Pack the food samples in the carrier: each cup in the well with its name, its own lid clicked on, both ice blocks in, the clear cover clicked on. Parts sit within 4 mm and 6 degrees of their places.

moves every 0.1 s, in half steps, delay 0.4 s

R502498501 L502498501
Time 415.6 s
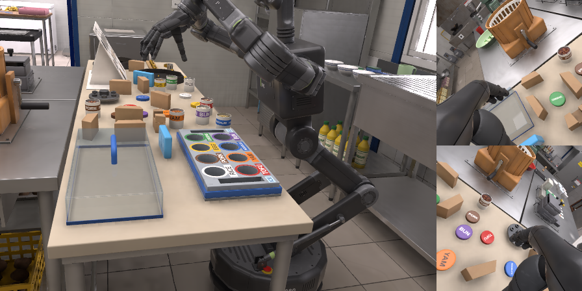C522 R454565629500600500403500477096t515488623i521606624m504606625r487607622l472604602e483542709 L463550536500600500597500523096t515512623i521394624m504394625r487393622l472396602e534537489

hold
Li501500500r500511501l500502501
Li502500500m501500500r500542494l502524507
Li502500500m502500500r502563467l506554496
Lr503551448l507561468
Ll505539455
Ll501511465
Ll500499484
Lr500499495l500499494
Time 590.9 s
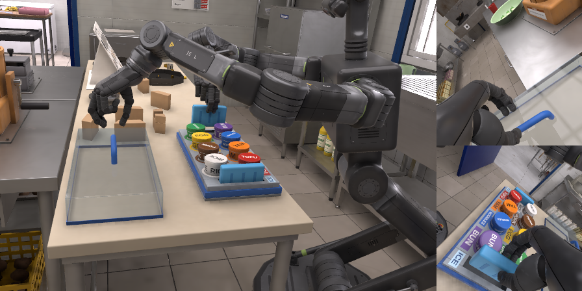C522 R499588542500600500527500404016t516530625i524561626m506562624r489543556l478542551e531562625 L442579466500600500596500527028t515475624i524432625m506432625r490459566l479461560e534548434

R501498503496498495500 L503506504
R500502509484498487500 L502522505498500499500
R498508512480498482500 L503538504
R498510512481498485500 L503548504
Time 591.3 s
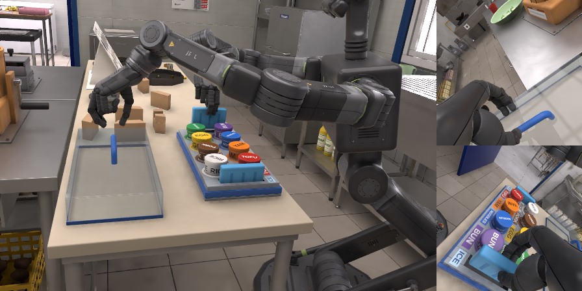C522 R499589542500600500527500404016t515530625i524561626m506562625r489543556l478542551e531563625 L442578466500600500596500527028t515475624i524432625m506432626r490460566l479461560e534548434

R500508509487500491500 L504544502
R500504504492500498500e503506506 L504536502
R498502504496500503500 L502522501500500500500
R496500503499500506500
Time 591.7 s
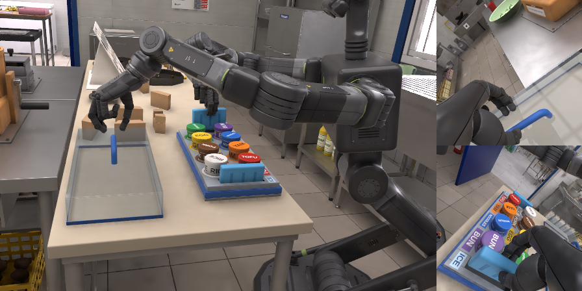C522 R499590543507599492528490404016t514530625i524561626m506563625r489543556l478542551e532567626 L442583467500600500596500527028t515475624i524432625m506432626r490460566l479461560e534550434

R500502504499500506500
R502502508502500505500
R503504506509500505500
R506508494519502506500
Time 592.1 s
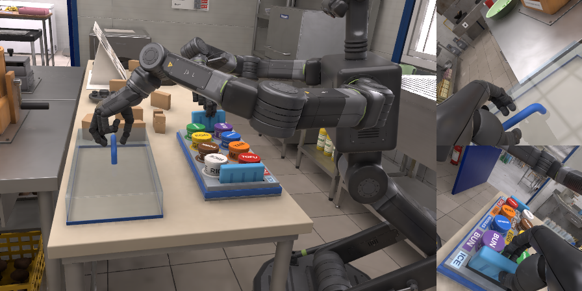C522 R498592543511598485528482406016t514530625i524561626m506563625r489543556l478542551e533569627 L442591467500600500596500527028t515475624i524432625m506432626r490460566l479461560e534554433

R509514487523500508500
R509520487519500506500
R507522492512500504500
R504518497
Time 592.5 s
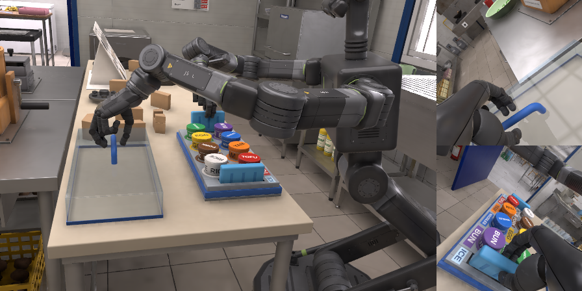C522 R497593544507599487528485405016t515530625i524562626m506562625r489543556l478542551e533569628 L442592467500600500596500527028t515475624i524432625m506432626r490460566l479461560e534554433

R503510499502498501500
hold
R502496501500500500500
hold
